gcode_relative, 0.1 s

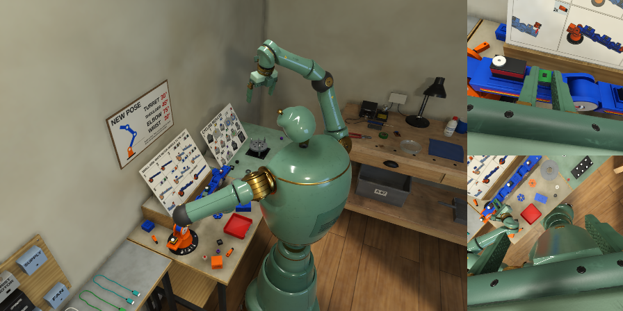R 300 33 718, 19 0 -98, 0 -100 0, 110. L 379 366 153, 77 44 -47, 50 -87 1, 19. Base. Camera -657 822 1354, 65 -44 -62, -56 -83 -1

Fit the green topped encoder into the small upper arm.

T2 G91 G1 X-0.4 Y-0.2 Z-1.6 A0.0 B0.0 C0.0 S0.7
